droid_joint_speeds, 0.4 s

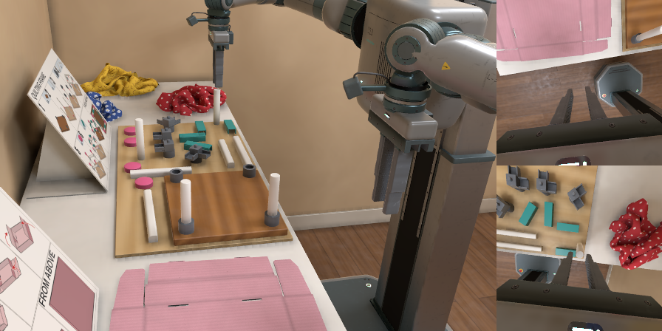R joints 105 79 -102 124 -86 90 -134, 446 -437 156, 0 0 -100, -2 -100 0, 32. L joints 86 95 -66 141 105 -102 46, 313 449 221, 0 0 -100, -2 -100 0, 31. Torso joints 692. Base. Camera 714 1100 640, -21 -87 -45, -97 22 4

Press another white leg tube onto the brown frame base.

[-0.08, 0.01, -0.03, 0.00, -0.09, -0.09, 0.01, 0.75, 0.00, 0.00, 0.00, 0.00, 0.00, 0.00, 0.00, 0.76, 0.000, 0.000, 0.000, 0.000]
